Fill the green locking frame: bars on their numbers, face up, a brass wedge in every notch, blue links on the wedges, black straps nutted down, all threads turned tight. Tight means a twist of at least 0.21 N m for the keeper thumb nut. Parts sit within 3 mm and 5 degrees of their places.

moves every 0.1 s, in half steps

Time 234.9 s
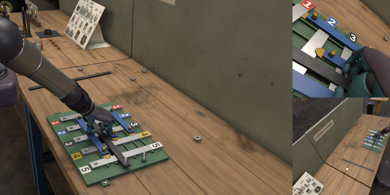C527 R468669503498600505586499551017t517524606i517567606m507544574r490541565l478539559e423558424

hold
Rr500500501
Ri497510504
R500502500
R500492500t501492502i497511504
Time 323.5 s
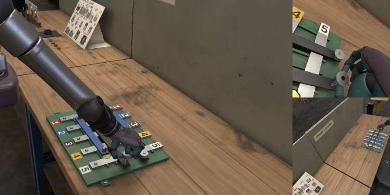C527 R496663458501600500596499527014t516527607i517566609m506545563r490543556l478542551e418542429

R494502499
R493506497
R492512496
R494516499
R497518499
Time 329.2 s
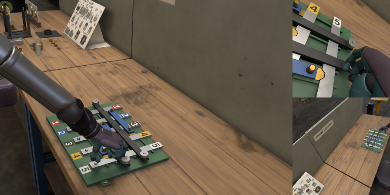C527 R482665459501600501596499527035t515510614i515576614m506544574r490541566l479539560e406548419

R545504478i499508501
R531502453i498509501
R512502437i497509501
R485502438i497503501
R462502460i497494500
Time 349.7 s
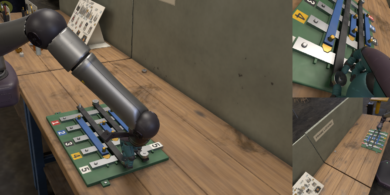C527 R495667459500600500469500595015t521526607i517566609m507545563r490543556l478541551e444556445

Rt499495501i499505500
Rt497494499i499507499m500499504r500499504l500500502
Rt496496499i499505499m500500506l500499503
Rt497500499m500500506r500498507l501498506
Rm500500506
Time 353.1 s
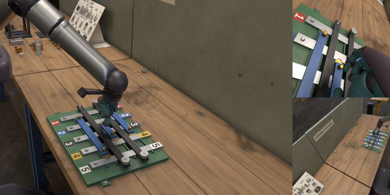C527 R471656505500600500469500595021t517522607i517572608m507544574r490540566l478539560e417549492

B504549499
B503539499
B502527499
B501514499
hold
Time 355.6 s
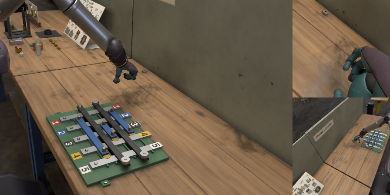C527 R484653591484597517572500569025t516520607i517575608m507544574r490540566l478539560e418540539

R538498642512566507500
R538500642512566507500
R538500642512566504500
R538500642514566503500
R536500635513564501500
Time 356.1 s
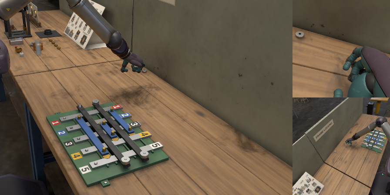C527 R493654621490594532596500529025t516520607i517575608m507544574r490540566l478539560e420541563

R533502627512560500500
R532502618509556499500
R529502610511552498500e407562731
R529502606509548496500e392594722
R527506604509546496500e391628691
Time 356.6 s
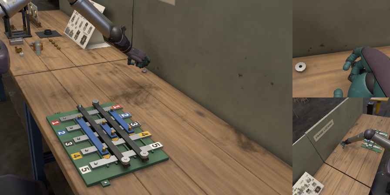C527 R501655645504591541599501489025t516520607i517575608m507544574r490540566l478539560e408550605

R527518599508544495500
R525526601508544495500
R521538598508542495500
R517546592507538496500
R509546568505530497500
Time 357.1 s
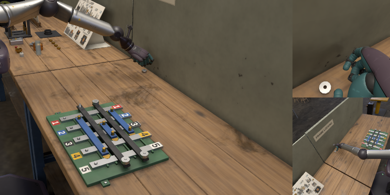C527 R508661665519588543591500459025t516520607i517575608m507544574r490540566l478539560e391585629

R504538543503520498500
R502520518503512498500
R501508504
hold
hold
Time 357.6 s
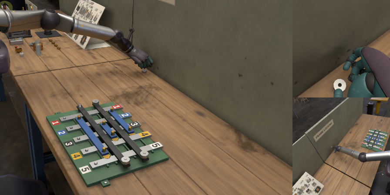C527 R508666671524588542587500451025t516520607i517575608m507544574r490540566l478539560e392597628

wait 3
R499498496
R500496493
R501496490
R500496493
hold
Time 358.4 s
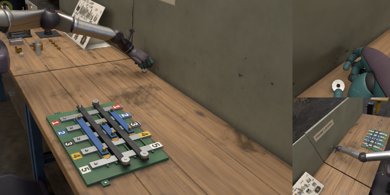C527 R509666670524588542587500451025t516520607i517575608m507544574r490540566l478539560e392596628

hold
R502510499
R503522501
R503540501
R503550501
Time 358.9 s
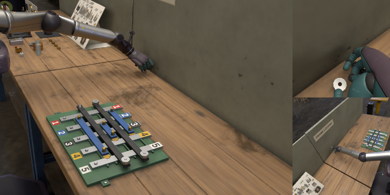C527 R509670671524588542587500451025t516520607i517575608m507544574r490540566l478539560e394599627

R500544500
R499534498
R498518497
R498506497500498500500
hold
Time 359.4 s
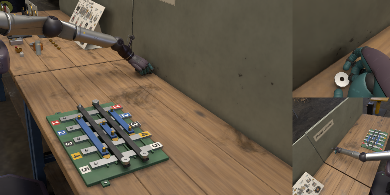C527 R509676671524588542587500451025t516520607i517575608m507544573r490540566l478539560e396604624

Rt501504500i500495500
hold
hold
Ri500495500
Rt500498500i501495500
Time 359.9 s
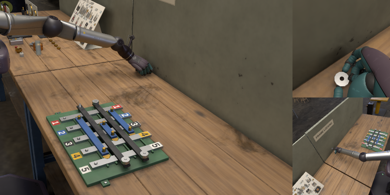C527 R509676671523588542588500452018t517523607i517568608m507544573r490540566l478539560e396604624

Ri501495500
Ri501495500
Ri501495500
R499498498i500498500
Rt500503499i500499499l501500499
Rt500506498i500497498m500500498r500501498l501500498
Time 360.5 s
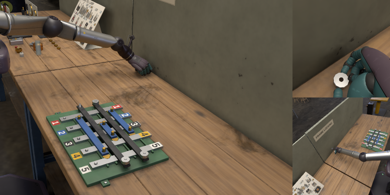C527 R509676671523588542588500452018t517521607i518563608m507544574r490540566l478539560e396604624

Rt500507498i500495497m500500497r500500497l501500497
Ri501495498m500500497
Rt500505498i501493497m500500497r500500497l500500497
Rm500500497r500500497
Rm500500497l500500498
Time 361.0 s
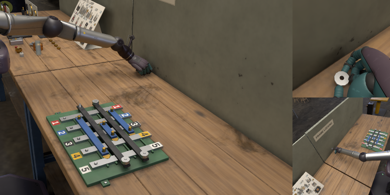C527 R509676671523588542588500452014t517526606i518564608m507544569r490540562l479540556e396604624

Rm500500497r500500497l500501498
hold
Rt500503499m500500497r500501497l500501498
R498494497
R498488497m500500497l500501498
R495472489502502499500t499503498m500501498r499501498
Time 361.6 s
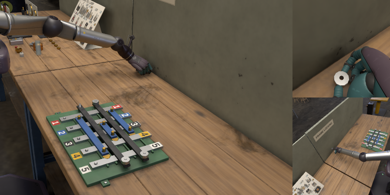C527 R509676671523588542587500452014t517526607i517565608m507544565r491541558l478541552e396604624

R488454474
R475434452502506499500
R461420425500510500500r500502499l500500499e431402552
R446424399498512501500e426392548
R435442380498514501500
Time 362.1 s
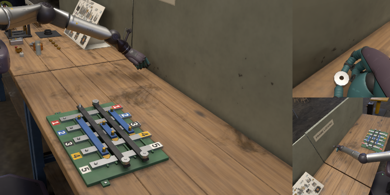C527 R505665663526587542586500448014t517526607i517565608m507545563r490542556l478542551e385588633

R429466367498516501500
R426486362500518500500
R425496360500518500500
R425498360500518500500
R427498359498516501500
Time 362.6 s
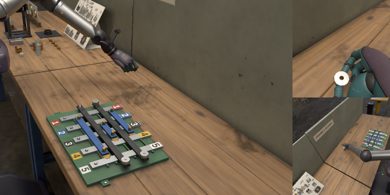C527 R489659634531587538578499438014t517526607i517565608m507545563r490543556l478542551e379564634

R428500361498516501500
R428500361498516501500e561388410
R427500364498516501500e556408411
R426498365501516502500e548426413
R427496366501516502500e548440416
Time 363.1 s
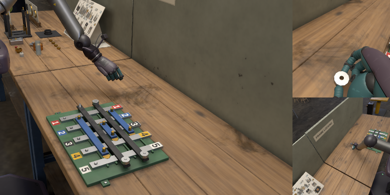C527 R474659605535587534571499429014t517526607i517565608m507545563r490543556l478542551e390541616

R427498366501516502500e544450421
R428498365500516500500e544462425
R427500364500516500500e542472429
R427500364500516500500
R427500364500516500500
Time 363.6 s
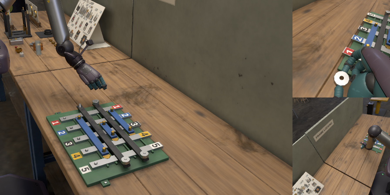C527 R459659577539587530562499421014t517526607i517565608m507545563r490543556l478542551e399532600

R428498365500516500500
R433502372500516500500
R440506386501514502500
R451512410501512502500
R463516436500508500500
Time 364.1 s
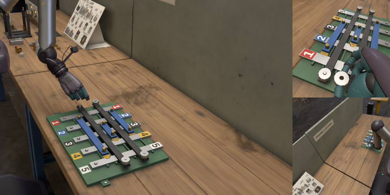C527 R446660552541588526553500415014t517526607i517565608m507545563r490543556l478542551e408532585

R476516460
hold
R495504492500502500500
hold
hold
hold
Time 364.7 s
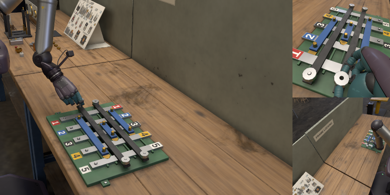C527 R443662547542587524551500414014t517526607i517565608m507545563r490543556l478542551e412535582

hold
hold
hold
R500500500
hold
R498500501t498503497
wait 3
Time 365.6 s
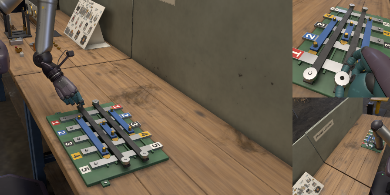C527 R443662548542587524551500414014t515526606i517565608m507545563r490543556l478542551e412535583

R499500498498500497500
R497500499496500493500
R496502501491500487500
R494504502491500482500
R496506501492500484500
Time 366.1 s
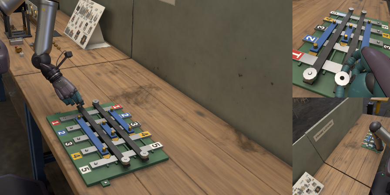C527 R443662548546586522551495414014t515526606i517565608m507545563r490543556l478542551e413539586

R496508498494500487500
R497512499
R497514499
R497516499t501503499
R499514498
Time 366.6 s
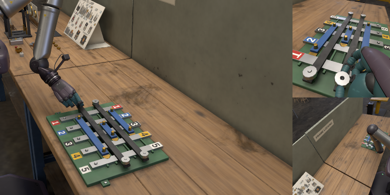C527 R442665548552584519550488414014t515526606i517565608m507545563r490543556l478542551e416546589

R499510498
hold
hold
hold
Rt500502499i501496499
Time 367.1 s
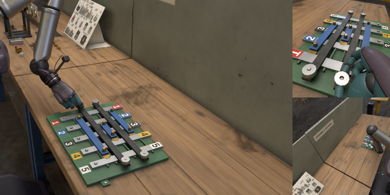C527 R442666548552584519550488414014t516526607i517565608m507545563r490543556l478542551e416548589

Rt500499500i500499500
Rt500498500i500502500
Rt499495501i499504499
Rt499492500i499510499m500499503r500499502l500499501
R499500498t499491500i499511499m500499506r500496503l501498505
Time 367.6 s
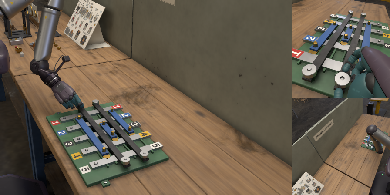C527 R443666548552584519550488414024t515519608i517572608m507544565r490542556l478541551e416548589

Rt500497499i499506500r500498506l500499504
Rt501500499m500500506r500499504l501498504
R499500498499500503500t500498501i499503501m500500505r500500503l501499505
R499498498497500507500m500500505r500501504
R500498500494502516500
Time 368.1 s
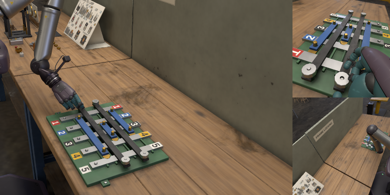C527 R442666548550584518551488414031t516515608i516579609m507544573r490540562l479539558e416547589

R500496500489502524500r500500503e465460520
R501496502488502532500
R501494502486502538500m499500501
R501494502484502541500r500500501
R500496500485504543500
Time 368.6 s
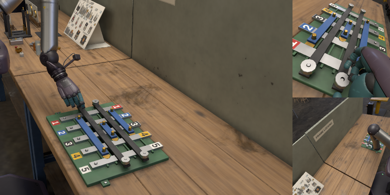C527 R442666548528596509551493415032t515514608i516580609m506544575r490540566l479539559e408538594

R501496502485502543500
R501498502487502542500
R502496503488502537500
R502496503491502527500
R501496502494502516500t500497505i500504506
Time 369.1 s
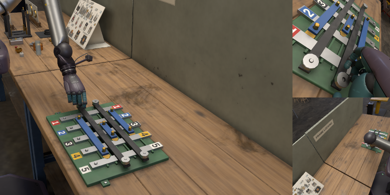C527 R442666548502600501551500414033t515514608i515580609m506544575r490540566l479539559e396543613

hold
R498500497i500503505
R499500498t500498502
R494500509
R483500525
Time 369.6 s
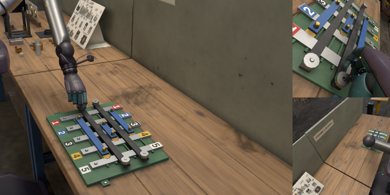C527 R441666549500600500551500414038t515510614i515584615m506544575r490540566l479539559e393546617

R466500532
R450500523
R449498517
R453500523i500494500
R472500538i500491500
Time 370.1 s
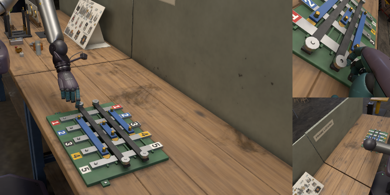C527 R433666554500600500550500414041t515510614i514589615m506544575r490540566l479539559e386546622

R497500547i501490500
R524500544i502491499
R544500531
R554504510i501499500
R548504483i501503501
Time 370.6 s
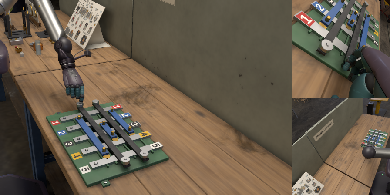C527 R438665561501600499550499414035t515510614i515577614m506544575r490540566l479539559e376554631

R528504462i501504501
R501504451i500506501
R474500453i499507501
R453498464i498506501
R439500480i498506501
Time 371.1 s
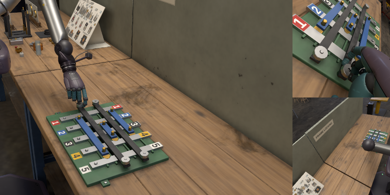C527 R438665554501600499552499414043t515510614i519592616m506544575r490540566l479539559e386548623

R438502505i496498500
R466502532i498490500
R496502548i498489499
R525500546i500489499
R544500531i500493499
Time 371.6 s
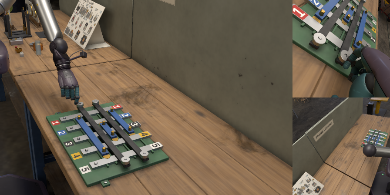C527 R433665560501600499550499413037t515510614i515580614m506544575r490540566l479539559e378551629

R557502510
R547502481
R527502461i500503501
R500502450i499505501
R484502453i499507501
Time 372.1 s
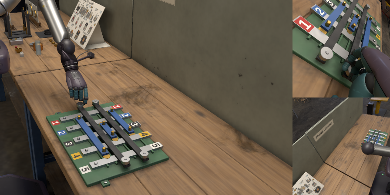C527 R441666557501600499552499414035t515510614i517577614m506544575r490540566l479539559e383552627

R480500465i498508501
Ri497507501
hold
Ri497497500
Ri497495499
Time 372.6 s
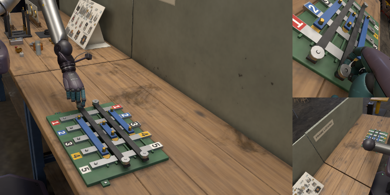C527 R439665553501600500551499414042t515510614i515590616m506544575r490540566l479539559e387548622

Ri498493499
R483502497i499492499
R463502495i500491499
R452500503i500490499
R454500521i501489499
